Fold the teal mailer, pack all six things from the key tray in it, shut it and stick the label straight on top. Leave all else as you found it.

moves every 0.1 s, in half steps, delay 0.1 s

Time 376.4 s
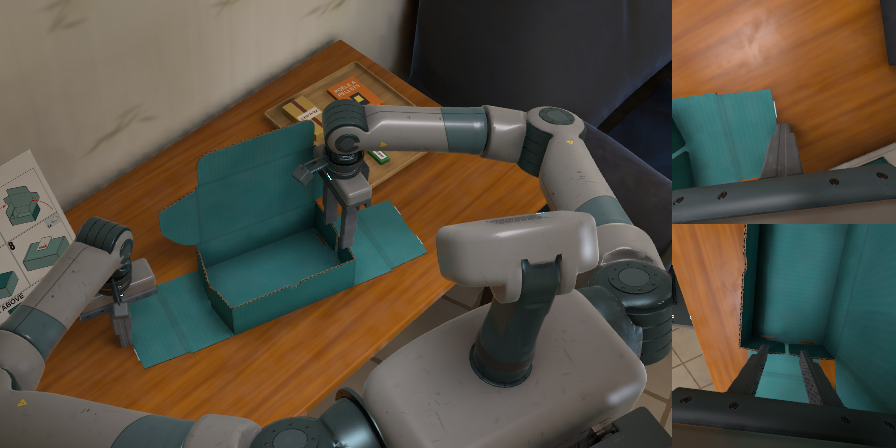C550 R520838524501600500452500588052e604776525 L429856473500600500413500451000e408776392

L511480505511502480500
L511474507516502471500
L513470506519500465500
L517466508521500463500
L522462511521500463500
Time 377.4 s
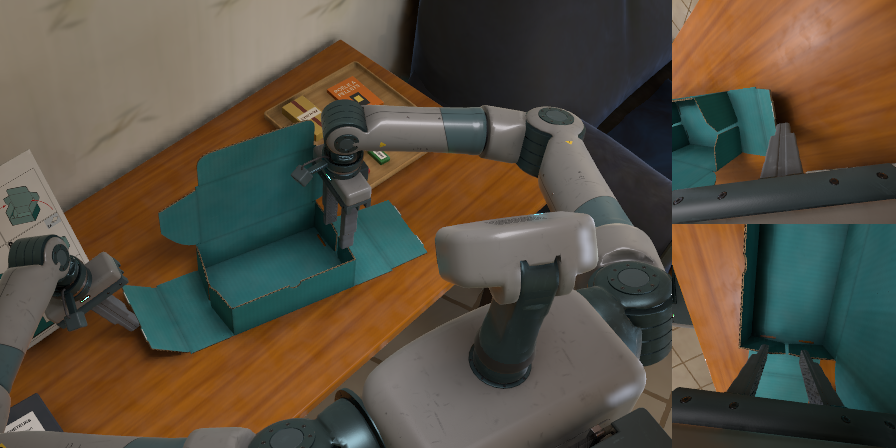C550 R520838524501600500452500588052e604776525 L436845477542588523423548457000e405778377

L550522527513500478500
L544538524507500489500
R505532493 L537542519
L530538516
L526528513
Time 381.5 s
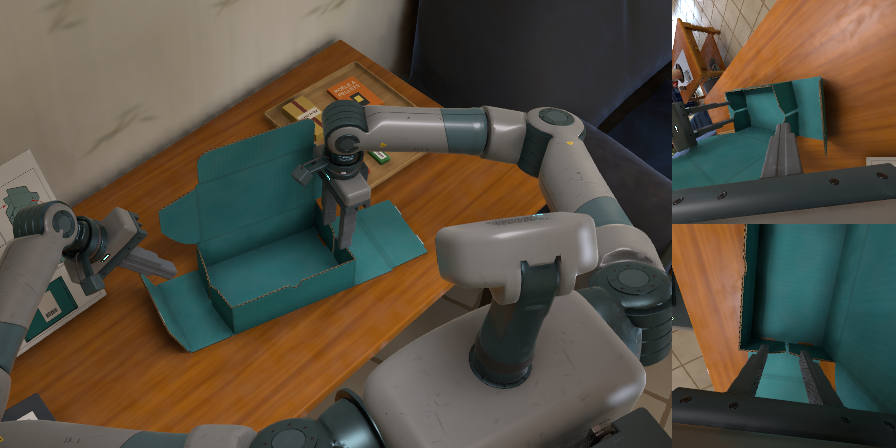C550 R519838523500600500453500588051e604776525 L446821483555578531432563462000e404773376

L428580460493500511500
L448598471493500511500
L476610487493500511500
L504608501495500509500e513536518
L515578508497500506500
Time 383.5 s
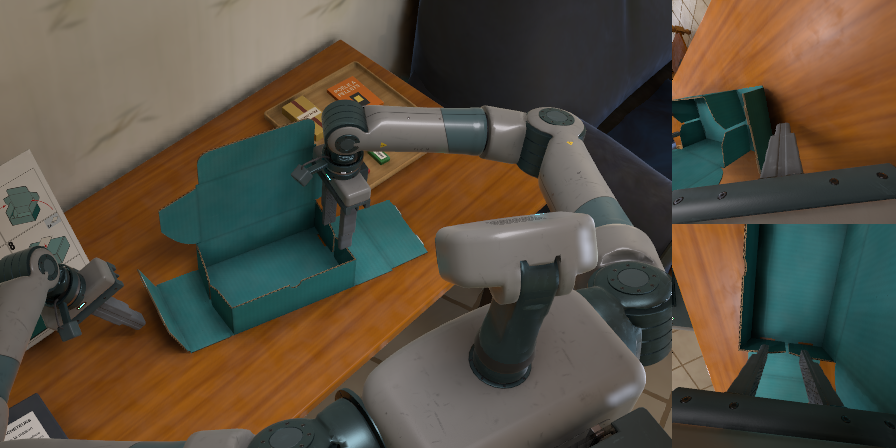C550 R519838523500600500453500588051e605776525 L436846477548584526427554459000e406780375

L559540532485502526500
L557538530482502531500
L539528521477500541500
L522522511473500550500
L511516507470500557500
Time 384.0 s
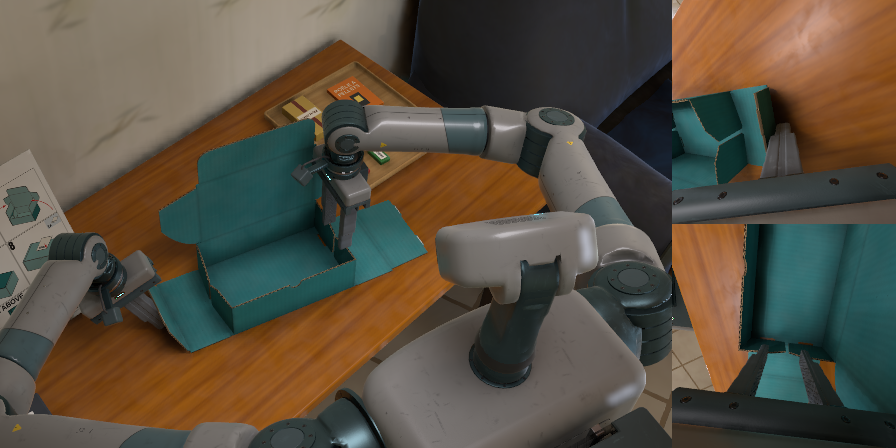C550 R519838523500600500453500588051e604776525 L445854482529594515417533455000e409780391

L507512505471500556500e533474608
L511506509479500541500
L516502510
L517496508
L515492508
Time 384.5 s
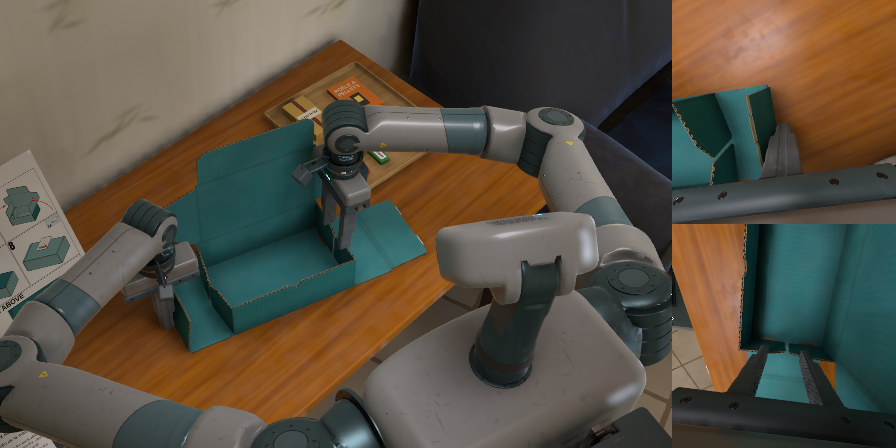C550 R519838523500600500453500588051e604776525 L446855483499600500413499451000e414776406

L517482508506500487500
L517474510513500476500
L521468509517500465500
L524466511523502459500
L528466512527502450500
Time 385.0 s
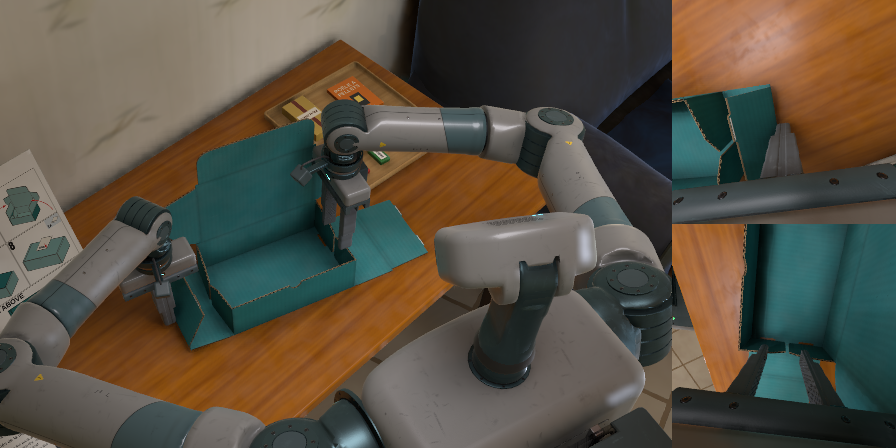C550 R519838523500600500453501588053e604776525 L447851483510599505413511452000e411776400

L530468516529500446500
L528476514523500459500
R500500502500500500500 L494506499492500515500
hold
L494512497
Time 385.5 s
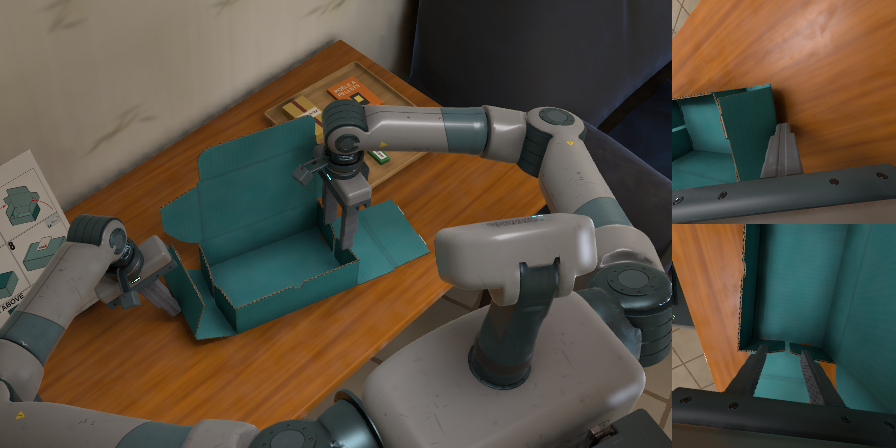C550 R520837523501600499453501588053e604775525 L449849484527595514417531454000e410778395

R504502499
hold
L499498496500500500500
hold
hold
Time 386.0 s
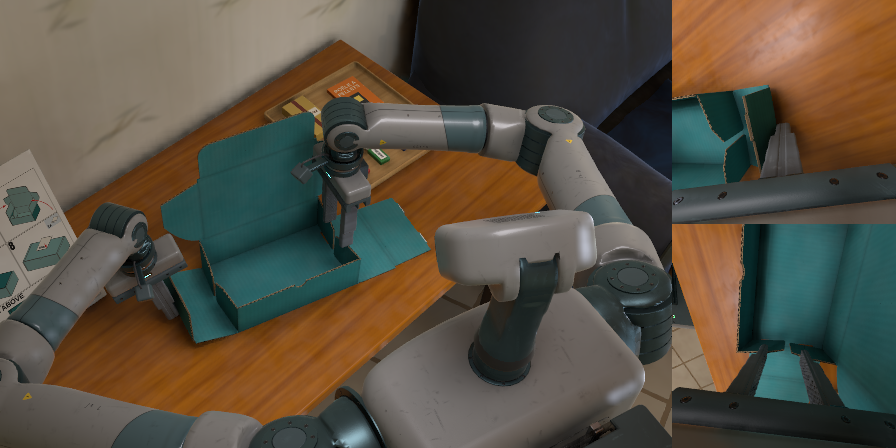C550 R520837524501600500452501588053e604775525 L448849484520597511415523453000e410777396

R504510497
R504516497 L502500500502500498500
R504522497 L499502494507500489500
R504526497 L494504489513498478500
R503530495 L490510487516498470500
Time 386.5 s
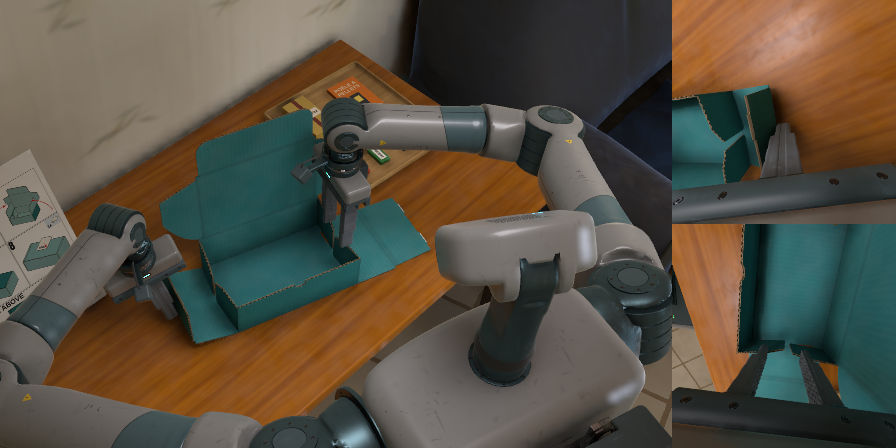C550 R520837524500600500452500588052e604775525 L448849484523597512415526453000e409778393

R503532495 L489516491519498465500
L494520497519500465500
R505532495 L498520500518500469500
L500512502513500478500
hold
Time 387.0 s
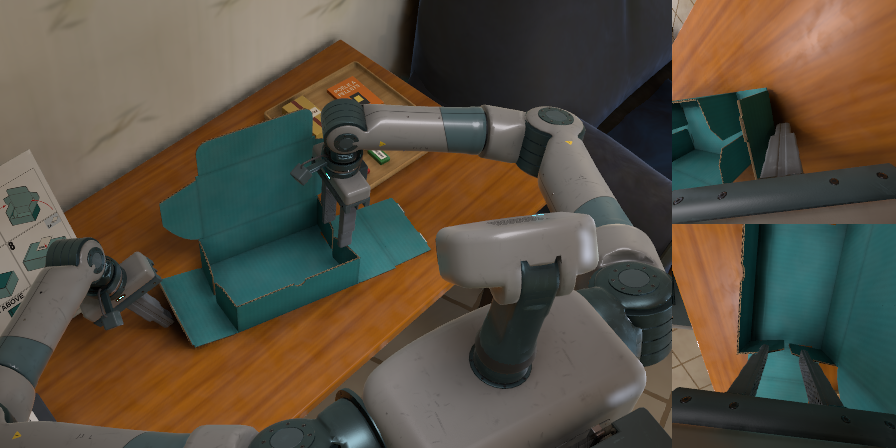C550 R519837524500600500452500588051e604776525 L446853482544586524425550458000e408784382

hold
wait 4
L502500500
hold
hold
L503504504493500511500
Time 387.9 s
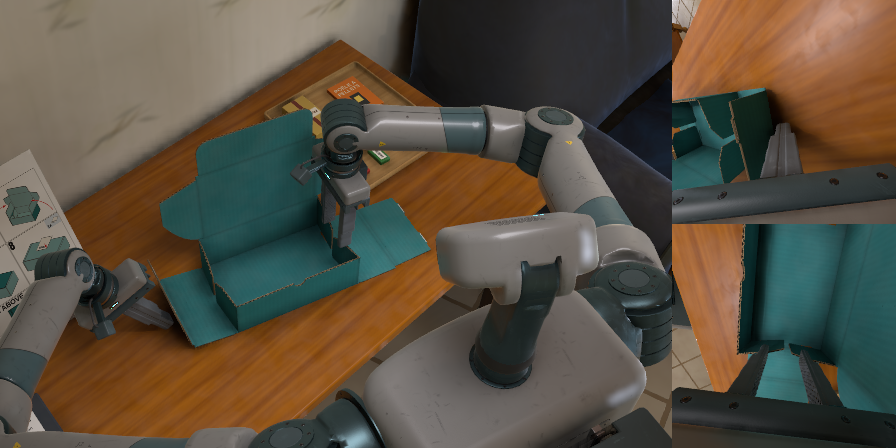C550 R519837524500600500452500588051e604776525 L446853482547584526426554459000e408785381

L505506509487500522500
L510508513484500530500
L512506511484500532500e506476558
L513504508487500524500
L516500510
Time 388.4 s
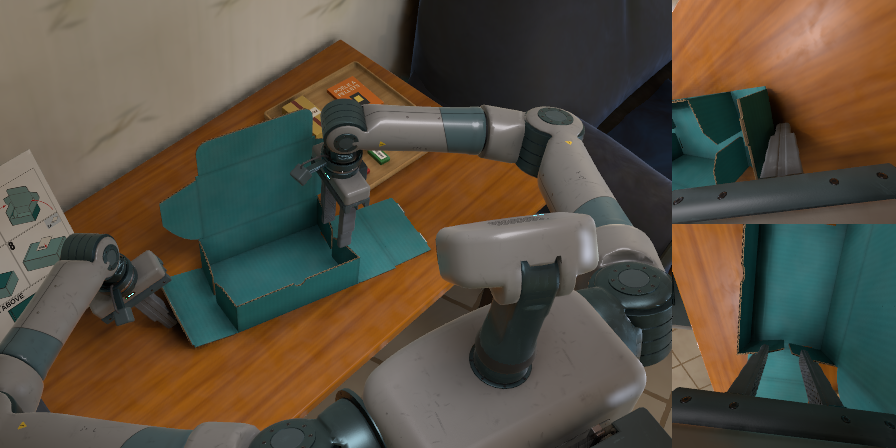C550 R519837524500600500452500588051e604776525 L448855484532593518419536455000e409782389

L513498508498500502500
L511494507502500498500
L511490507505500491500
L511486507508500487500
L515480508513500476500
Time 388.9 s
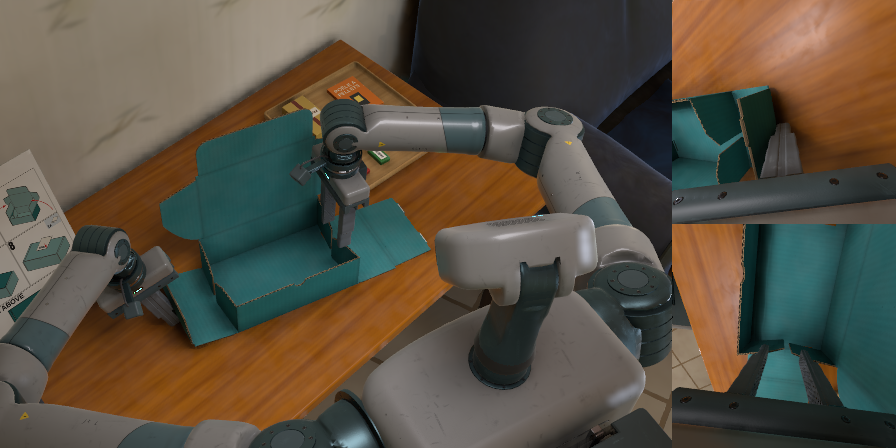C550 R519837524500600500452500588051e604776525 L449854484533593518419537455000e409781390

L517472510518500469500
L522466511519500465500
L524464515521500463500
L529462516521500463500
L529464516520500467500
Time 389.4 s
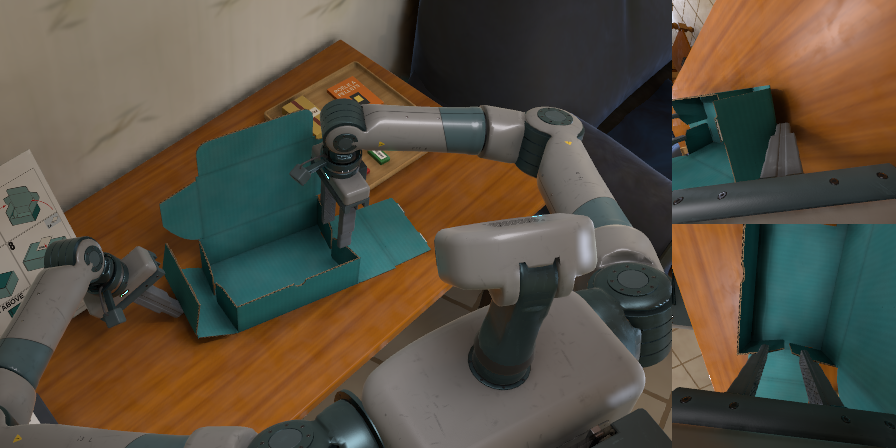C550 R519837523500600500452500588052e604776525 L452847486553580529430560461000e409785383

L522474513513498476500
hold
hold
L503496504502500498500
hold
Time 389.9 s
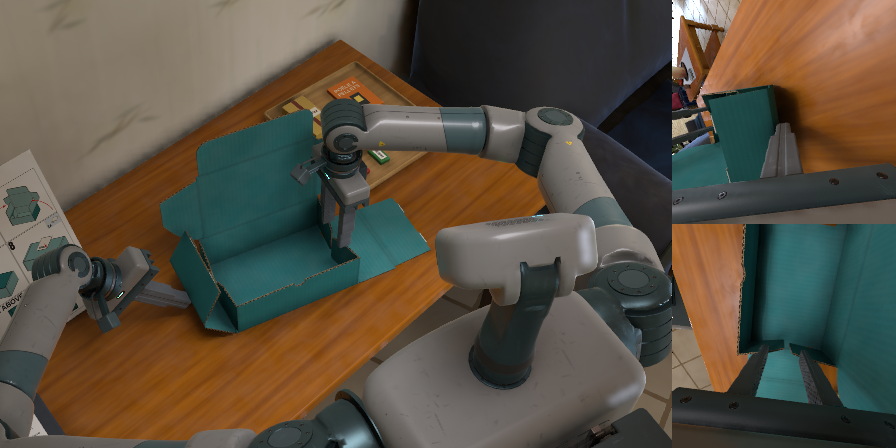C550 R519837524500600500452500588051e604776525 L454844487560572534437569464000e409788381

hold
hold
L502488502502500498500
L502478500
L508466503
L515464508502500498520
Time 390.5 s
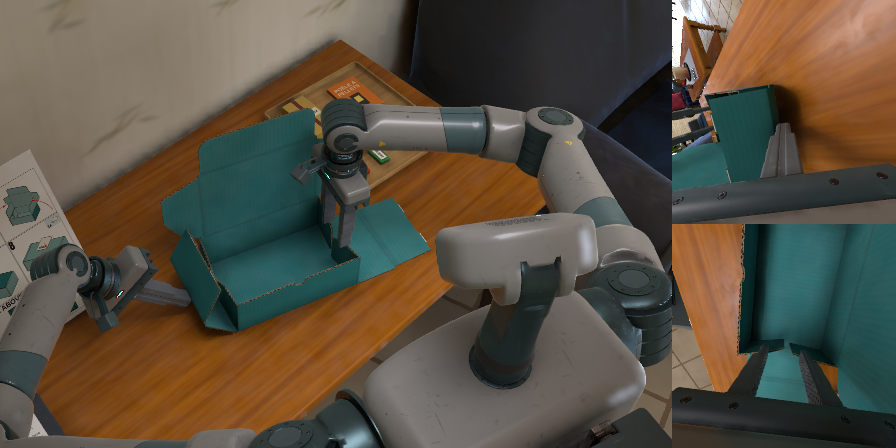C550 R519837524500600500452500588051e604776525 L454842488561571534438570465000e409787380

L518472512
L518484516500502500533
R505532495 L523488521e504494526
L534486528500500500515e506496531
L539486531e509500533
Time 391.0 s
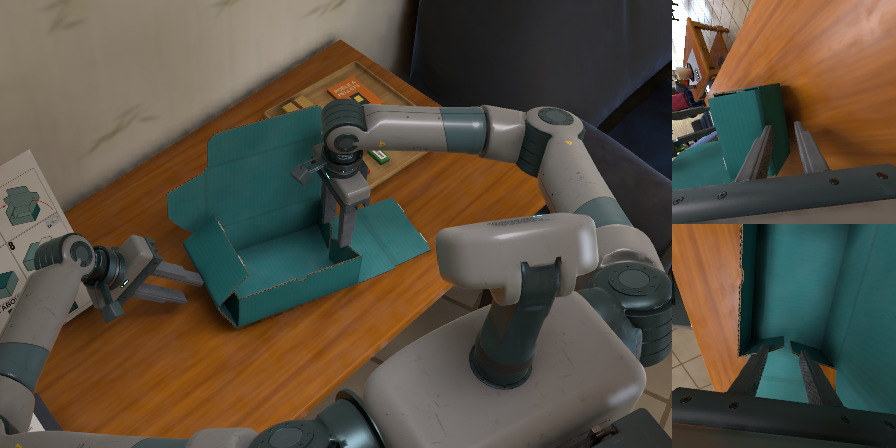C550 R519837524500600500452500588051e604776525 L458838490562571534438570466049e409786384

L541488533500498500508e511502535
L541494533500500500500e511504535
L541498531e511504535
L542498528e511504533
L540496525
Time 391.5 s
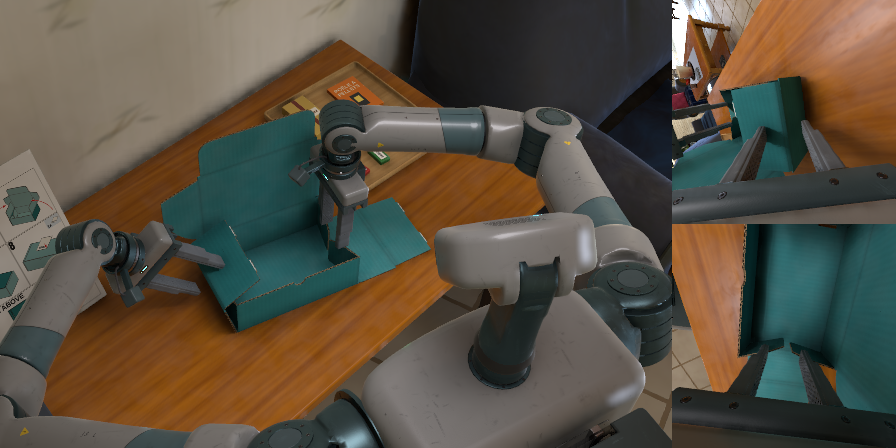C550 R518838523499600500452500588051e604776525 L466836496562571534438570466058e411786390

L529496516
hold
hold
hold
L511508505499492520500
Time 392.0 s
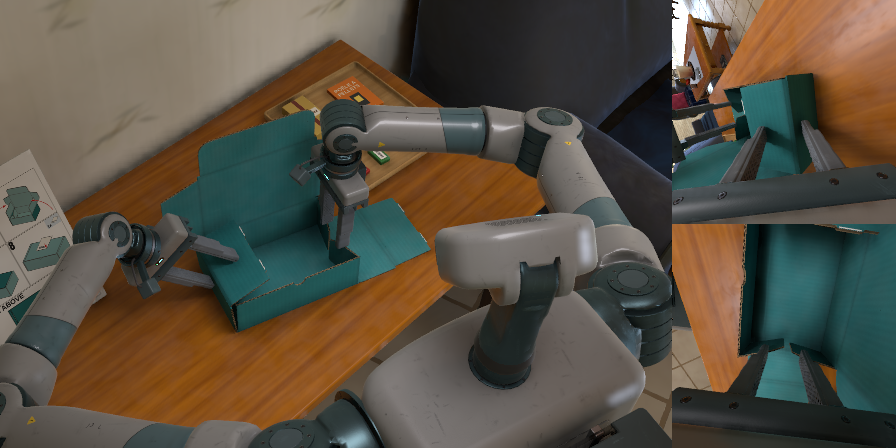C550 R518838523499600500452500588051e604776525 L470835499561571534438570466058e412786393

L517514506498484543500
L521518505497480563500
L519520503500478571500
L512524500502480572500
L508530499506482572500
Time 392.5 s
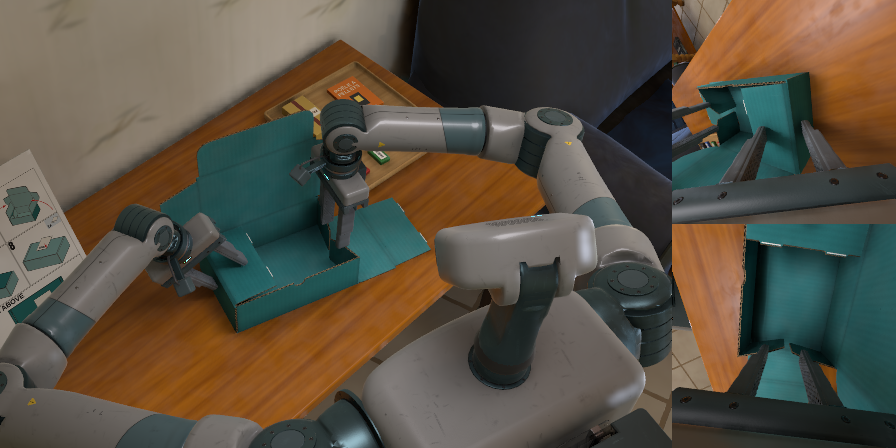C550 R519838523499600500452500588051e604776525 L472839499530588538422545457059e412778401

L504536497508486570500
L501540496511490567494
L495542495512492561500
L495544491514496555490
L488544489512498543500
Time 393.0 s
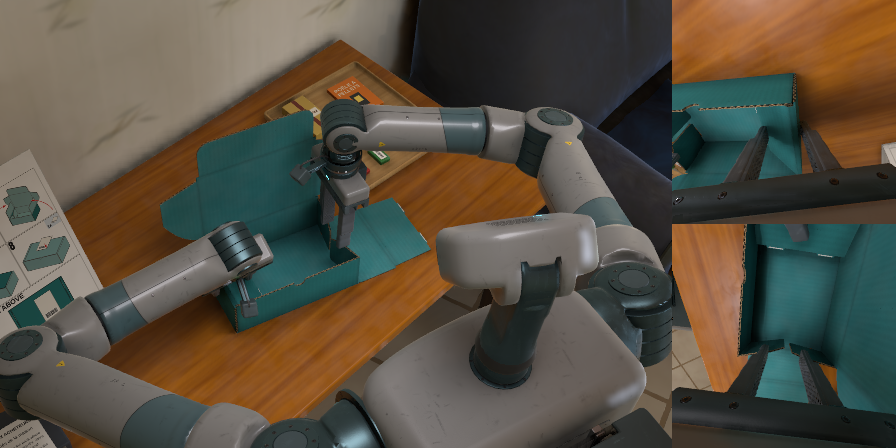C550 R519837524499600500452500588051e604776525 L472846498483588545413509451043e420782414

L488542488508500531489
R510528499 L482530486505500520500
R510526499 L482520486501500510490
R510524499 L484508490501500504468
R510520499
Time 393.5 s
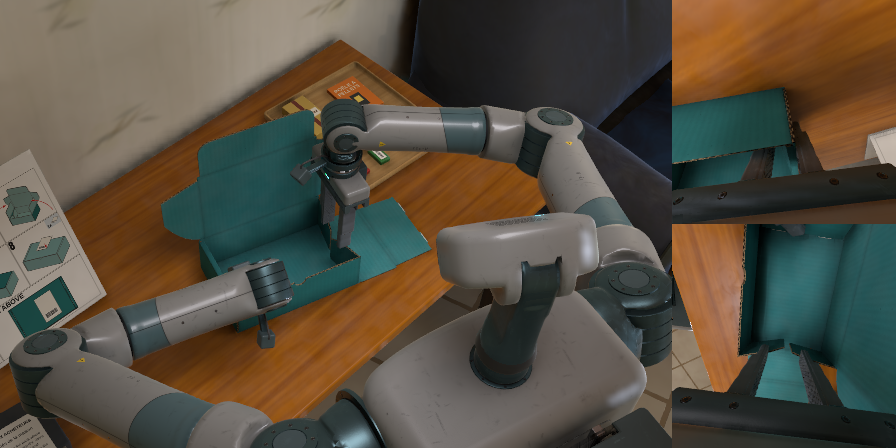C550 R519837524500600500452500588052e604776525 L470851496470581551412497452015e421786413

R508512497
R508500497500500498508
R508484497500500500500
R505474491500496500460
R500458470504472501460
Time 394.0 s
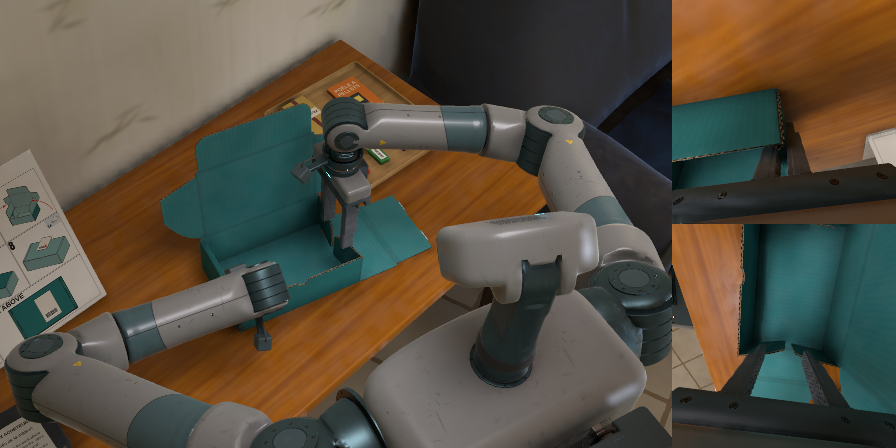C550 R520836524500600500453500588055e604775525 L470851496470580551413498451009e421786413

R495452446508444503460
R485458437513422504500
R476472445515412504500
R466480460515410504500
R459488469517408504500
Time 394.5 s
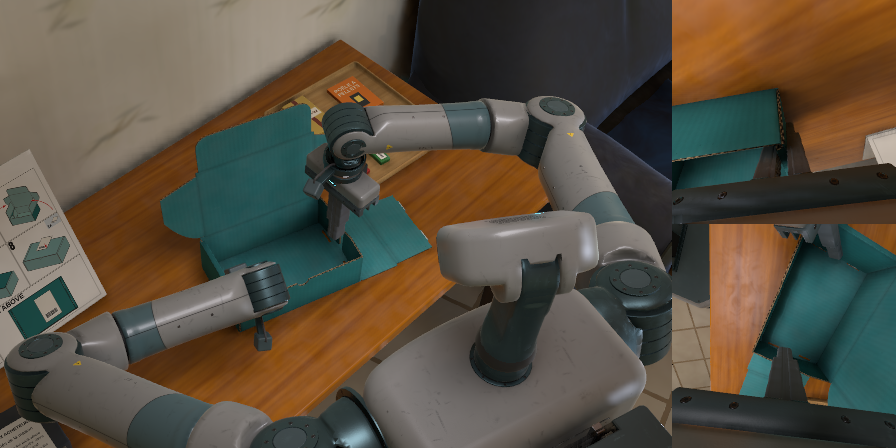C550 R517829514496600507420493559000e602770526 L470851496470580551413498451009e421786413

R456490474517408504500
R454492474515408506500
R452492476515408506500
R448494477515408504500
R438494478517408506500
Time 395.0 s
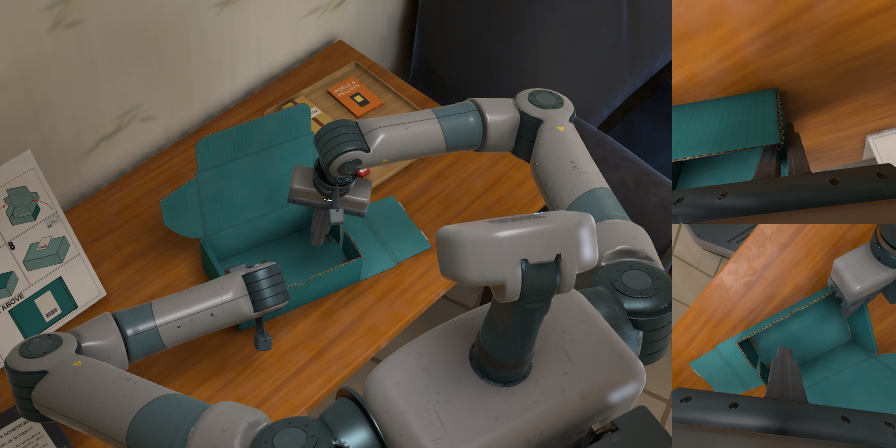C550 R508827509486598512401487496000e597767526 L470851496470580551413498451009e421786413

R425494480517410506500
R405496485515412506500
R385496488515418504500
R373502489513426504500
R371510484511438505500
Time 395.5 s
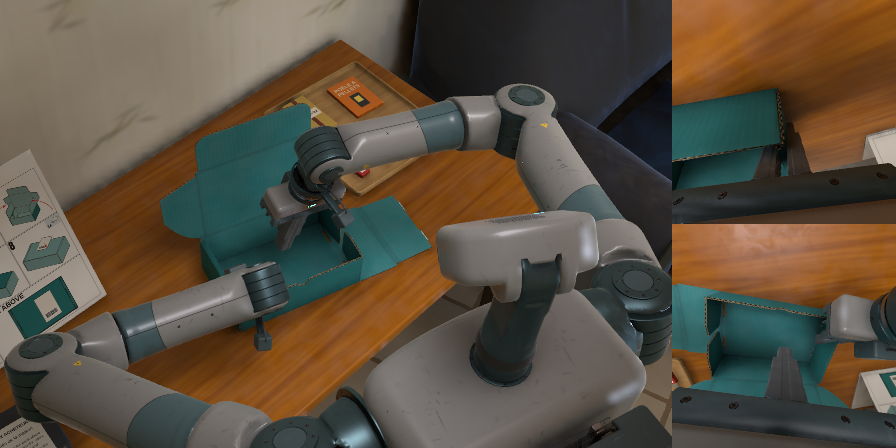C550 R490826506476596511423488437000e585764524 L470851496470580551413498451009e421786413

R375526475508458503500
R386536467505476503500
R421532473
R459518483502496502500
hold
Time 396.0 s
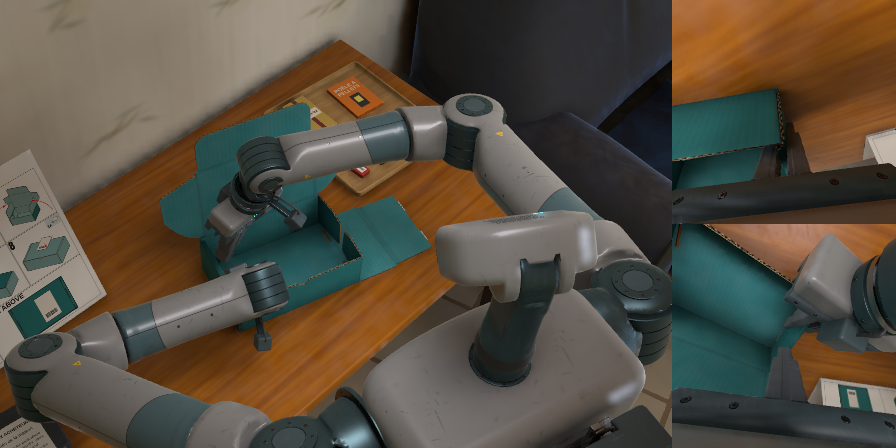C550 R467831501472596508441490420000e568767518 L469851496470580551413498451009e421786413

hold
hold
R502510500 L495510497497498505507
R502520500
R502528500
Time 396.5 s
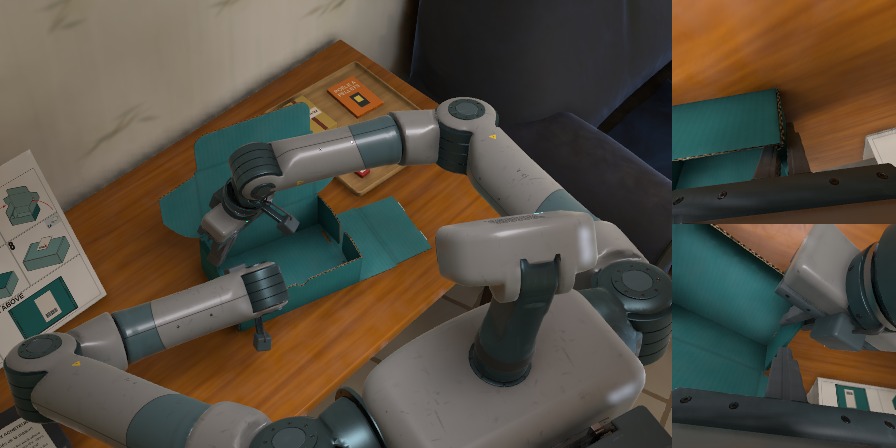C550 R467832501471595509442490419000e568767518 L469851496470580551413498451009e421786413

R500530500
R500530500 L495510497497500505507
R500538500
R500542500
R500548500
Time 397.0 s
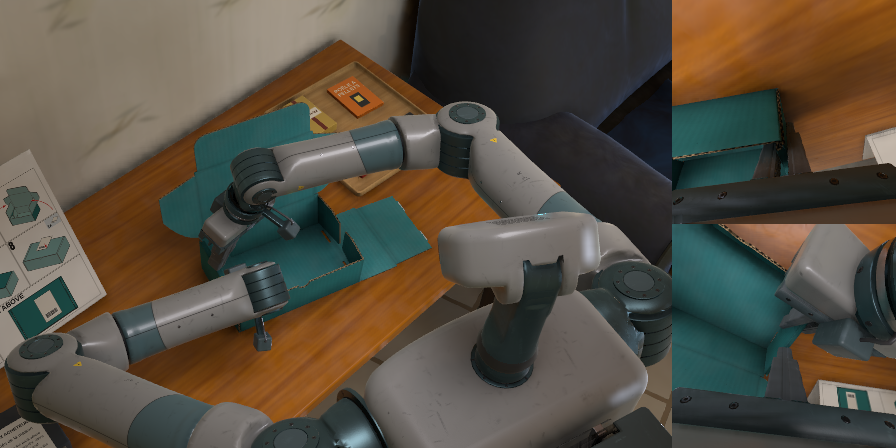C550 R467835501471595509442489419000e568769517 L469851496469580551413498451010e421786413

R500552500 L495508497496498503507
R500554500 Le503494510
hold
hold
hold
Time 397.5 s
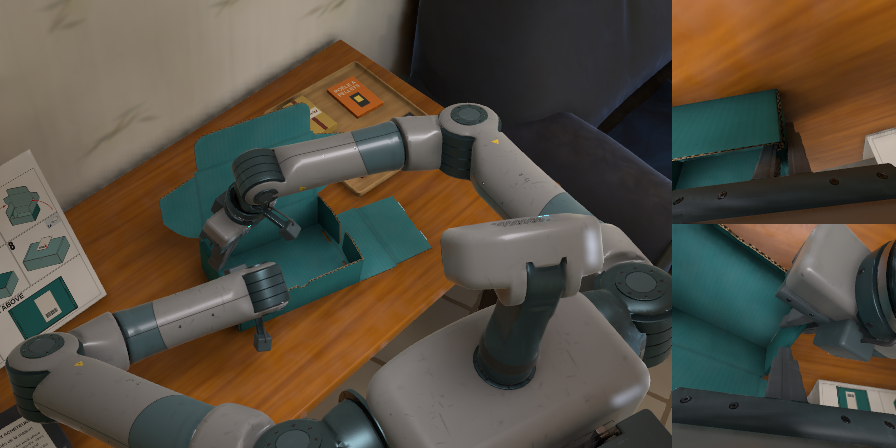C550 R467835501470595509442489419000e568769517 L469851496469580551413498451010e421786413

hold
hold
R502542502 L495506497496500503490
R504532501
R504520501
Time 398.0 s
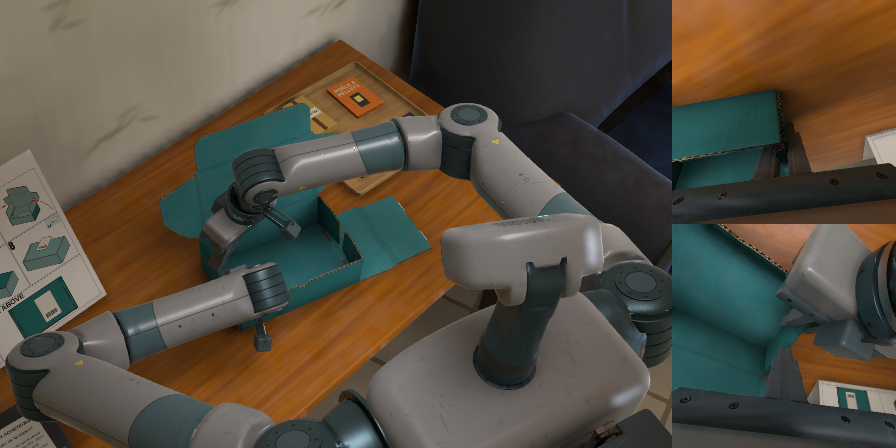C550 R467835501470595508442489419000e568769518 L469852496469580551413498451009e421786413

R504506501
R504492501
R513476504499506496500
R555460521494522485500
R604450536486542474500
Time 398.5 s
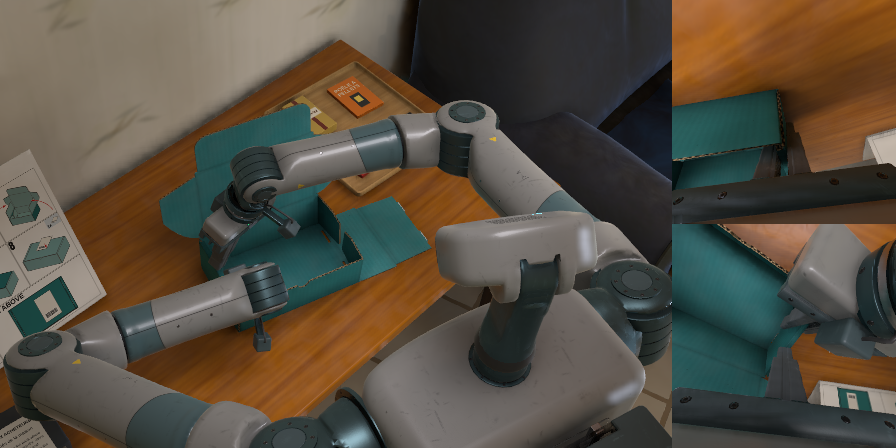C550 R468833502472596508440490420000e569766518 L469852496470580551413498451009e421786413

R651460554481552468500
R676476562481554466500
R687492569484544472500
R688498575487534478500
R683500582492522485500
